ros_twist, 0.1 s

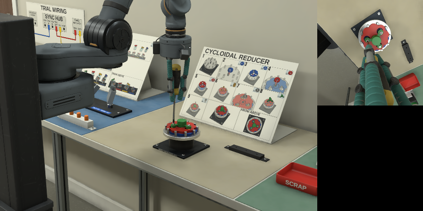R 460 -99 187, 1 -1 -100, 98 22 1, 26. Base. Camera -650 -1079 655, 69 65 -32, 69 -72 1

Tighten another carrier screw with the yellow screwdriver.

twist: {linear: {x: -0.007, y: 0.004, z: 0.001}, angular: {x: -0.03, y: -0.05, z: -2.19}}
gripper: {position: 0.000}
cmd_vel: {linear: {x: 0.000, y: 0.000}, angular: {z: 0.00}}
